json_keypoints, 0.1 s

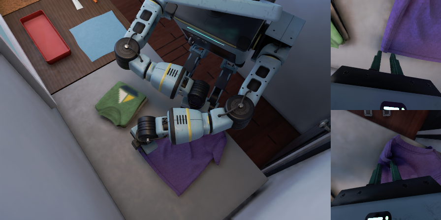R 380 95 805, 0 1 -100, -22 98 1, 24. L 633 -7 832, 9 -14 -99, 35 93 -10, 24. Base. Camera 847 218 1827, -37 -21 -90, -54 84 2
{"right": {"points": [380.9, 94.4, 924.5, 385.2, 73.6, 804.3, 375.5, 116.9, 804.7]}, "left": {"points": [622.0, 9.8, 950.1, 641.1, 13.4, 829.6, 625.6, -27.8, 834.1]}, "base": [0.0, 0.0, 0.000]}

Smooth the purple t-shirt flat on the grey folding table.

{"right": {"points": [380.8, 94.3, 922.5, 385.2, 73.5, 802.4, 375.4, 116.9, 802.7]}, "left": {"points": [622.1, 9.9, 950.0, 641.1, 13.5, 829.6, 625.6, -27.7, 834.0]}, "base": [0.0, 0.2, 0.000]}
